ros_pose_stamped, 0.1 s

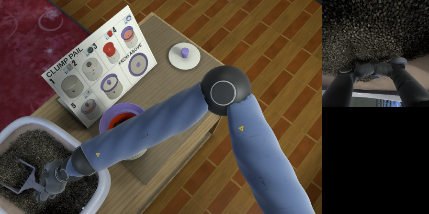R 860 181 62, 38 51 -77, -82 57 -2, 0, tips 0 -2 165, 15 -25 119, -15 33 178. Base. Camera 444 -28 1173, 30 -26 -92, -65 -76 0
pose: {position: {x: 0.8597, y: 0.1811, z: 0.0621}, orientation: {x: -0.437, y: 0.834, z: 0.148, w: 0.303}}
gripper: {position: 0.0000}
thumb: {thumb_x: 0.0000, thumb_y: -0.0023, thumb_z: 0.1649}
index: {index_x: 0.0152, index_y: -0.0247, index_z: 0.1192}
middle: {middle_x: -0.0152, middle_y: 0.0327, middle_z: 0.1783}
base: {forward: 0.0000, left: 0.0000, turn_left: 0.000}

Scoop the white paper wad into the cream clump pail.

pose: {position: {x: 0.8641, y: 0.1839, z: 0.0655}, orientation: {x: -0.427, y: 0.812, z: 0.137, w: 0.373}}
thumb: {thumb_x: 0.0000, thumb_y: 0.0028, thumb_z: 0.1620}
index: {index_x: 0.0152, index_y: -0.0227, index_z: 0.1228}
middle: {middle_x: -0.0152, middle_y: 0.0165, middle_z: 0.1732}
